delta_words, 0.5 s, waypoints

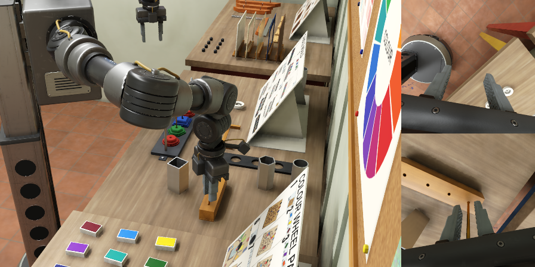R 38 788 995, 0 100 -1, 41 -1 -91, 22. L -181 678 1836, 1 100 0, 96 -1 27, 56. Base. Camera 860, 1 52 85, 100 -2 0

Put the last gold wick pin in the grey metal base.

R right 0 tipaway 0 close 22 L right 0
